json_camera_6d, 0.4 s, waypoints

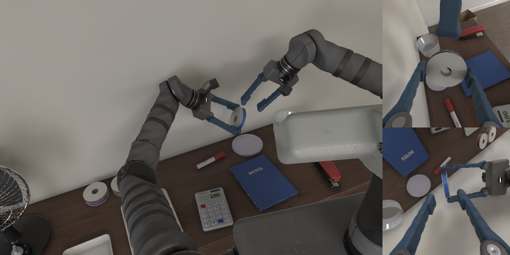R 205 -82 1010, -46 55 70, -89 -30 -35, 50. L 153 -31 1069, 84 34 42, -5 82 -57, 89. Camera 1677, -14 -76 -64
{"right": {"position": [0.205, -0.082, 1.010], "rotation": [-0.014, 0.779, -0.626, -0.890, -0.295, -0.347], "gripper": 0.050}, "left": {"position": [0.153, -0.031, 1.069], "rotation": [0.538, -0.457, -0.708, -0.048, 0.822, -0.567], "gripper": 0.089}}

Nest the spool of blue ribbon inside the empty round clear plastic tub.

{"right": {"position": [0.180, -0.052, 1.048], "rotation": [-0.014, 0.779, -0.626, -0.890, -0.295, -0.347], "gripper": 0.040}, "left": {"position": [0.153, -0.031, 1.069], "rotation": [0.539, -0.456, -0.709, -0.048, 0.823, -0.566], "gripper": 0.078}}
